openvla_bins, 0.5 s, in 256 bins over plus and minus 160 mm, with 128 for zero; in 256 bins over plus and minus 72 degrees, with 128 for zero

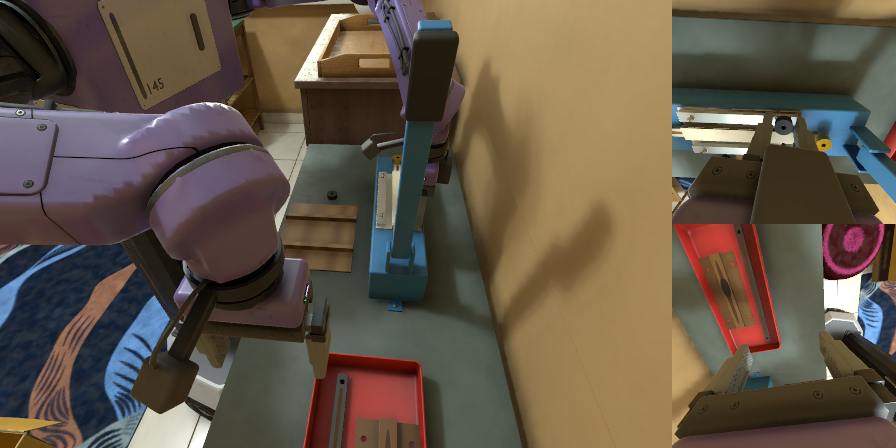R -67 130 349, 4 74 67, -99 -5 11, 94. L 148 -23 645, 4 74 67, -26 66 -70, 32. Base. Camera 524, -4 -74 -67

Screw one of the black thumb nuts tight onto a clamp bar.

128 128 128 128 128 128 255 128 128 128 126 96 99 11 128 128 128
